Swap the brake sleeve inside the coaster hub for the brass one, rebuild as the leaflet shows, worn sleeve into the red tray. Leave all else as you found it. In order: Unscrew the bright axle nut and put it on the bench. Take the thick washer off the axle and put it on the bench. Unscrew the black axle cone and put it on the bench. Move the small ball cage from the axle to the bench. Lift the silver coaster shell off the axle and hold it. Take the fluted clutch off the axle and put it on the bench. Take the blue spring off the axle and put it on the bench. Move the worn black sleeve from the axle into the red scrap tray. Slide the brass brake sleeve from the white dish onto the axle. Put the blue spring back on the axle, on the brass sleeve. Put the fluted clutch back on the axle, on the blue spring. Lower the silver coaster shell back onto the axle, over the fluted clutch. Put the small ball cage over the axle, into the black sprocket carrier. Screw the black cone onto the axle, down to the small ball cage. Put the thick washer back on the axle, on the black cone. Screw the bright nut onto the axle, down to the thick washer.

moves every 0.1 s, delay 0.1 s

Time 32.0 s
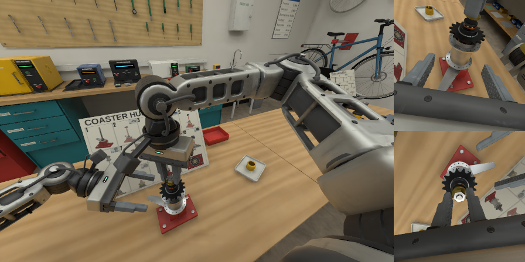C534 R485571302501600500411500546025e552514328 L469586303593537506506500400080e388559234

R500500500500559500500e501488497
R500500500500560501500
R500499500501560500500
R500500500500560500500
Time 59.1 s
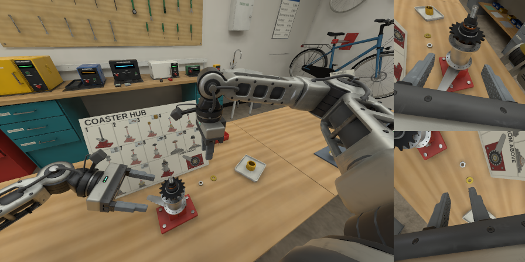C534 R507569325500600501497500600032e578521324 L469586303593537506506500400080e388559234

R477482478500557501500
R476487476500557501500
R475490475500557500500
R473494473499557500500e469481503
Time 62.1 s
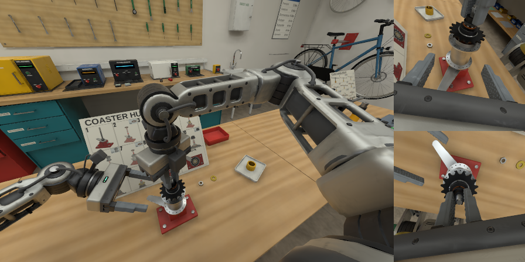C534 R485575302500600500552500586016e552518329 L469586303593537506506500400080e388559234

R500500500500440499500
R501500500500440500500
R501500500500441500500
R501500500500441500500e500502500
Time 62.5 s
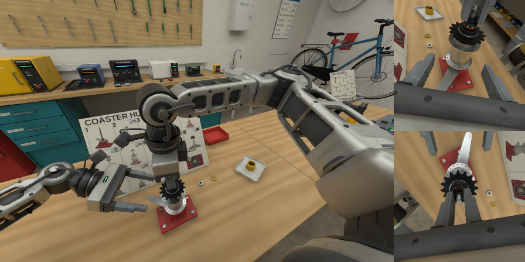C534 R485574302500600500468500595016e552520329 L469586303593537506506500400080e388559234

R501500500500441499500
R501500500500441499500
R501500500500441499500
R501500500500441499500
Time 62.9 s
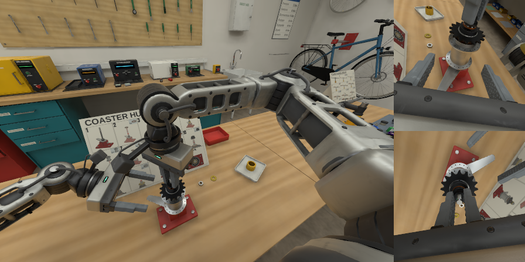C534 R485574302500600500404500527016e552523329 L469586303593537506506500400080e388559234

R500500500500440499500
R500500500500440499500e500503501
R500500500500441499500
R501500500500441500500
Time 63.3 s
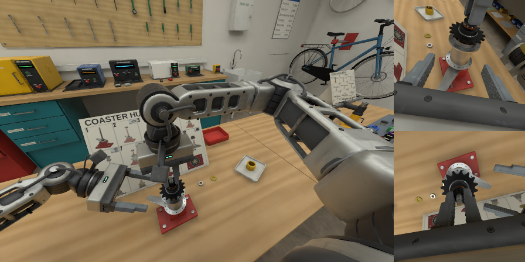C534 R485574302500600500412500453016e551525329 L469586303593537506506500400080e388559234

R501500500500441500500
R500500500500445499510
R500500500500465499508
R500500500500490500500e501497500
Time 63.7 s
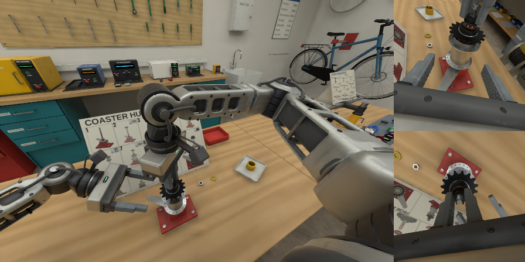C534 R485574302500600500476500403027e551527330 L469586303593537506506500400080e388559234

R500500501500522500500
R500500500500546500500
R500500500500558500500
R500500500500560500500
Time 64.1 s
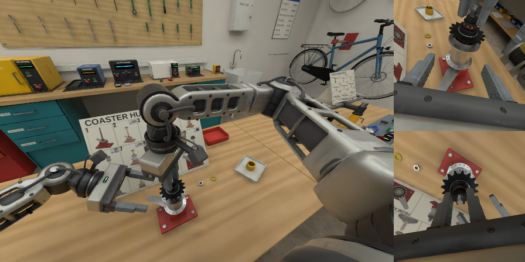C534 R485575302500600500456500410024e551526330 L469586303593537506506500400080e388559234

R500500500500560500500e500493499
R500500500500559500500
R500500500500559500500
R500500500500560500500
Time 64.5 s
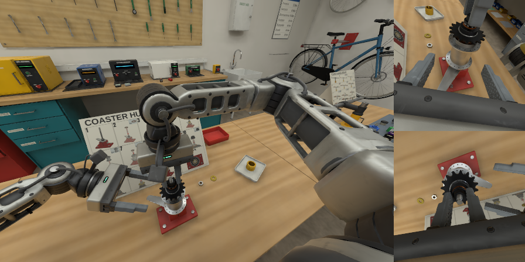C534 R485574302500600500403500476024e551524329 L469586303593537506506500400080e388559234

R500500500500560500500
R500500500500560500500e501492499
R500500500501560500500
R500500500501560500500
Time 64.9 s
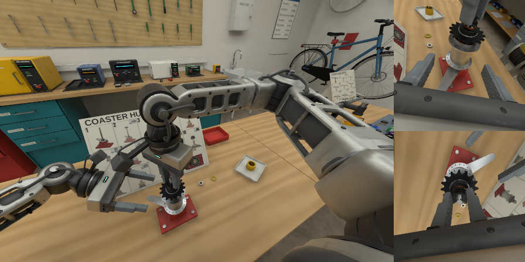C534 R485575302501600500420501559024e552522329 L469586303593537506506500400080e388559234

R500500500500559501500
R500500500500559501500
R500500500500560500500e500491498
R500500500500560500500
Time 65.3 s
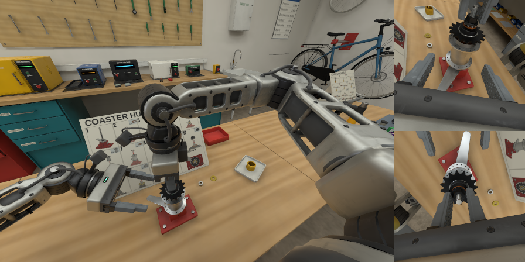C534 R485575302500600500504500600024e552519329 L469586303593537506506500400080e388559234

R500499500500560500500
R500500500500559500500
R500500500500559500500
R500500500500560500500
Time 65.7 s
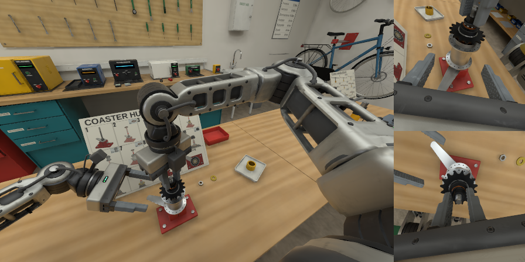C534 R485574302500600500572500569024e552516328 L469586303593537506506500400080e388559234

R500500500500560500500e500490498
R500500500500559500500
R500500500500559500500
R500500500500556500500
